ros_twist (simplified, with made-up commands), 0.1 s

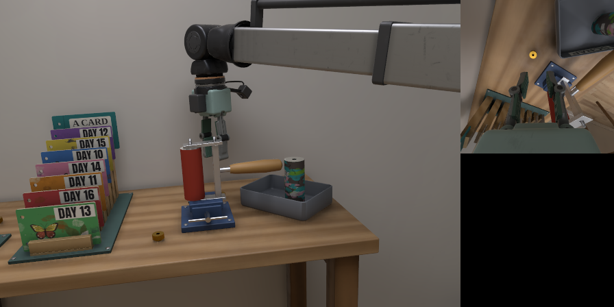R 799 588 114, 0 0 -100, -83 -56 0, 34. Camera 10 642 299, 97 -11 -24, -12 -99 -6

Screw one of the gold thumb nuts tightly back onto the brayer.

twist: {linear: {x: 0.032, y: -0.013, z: -0.114}, angular: {x: 0.01, y: -0.03, z: 0.37}}
gripper: {position: 0.034}
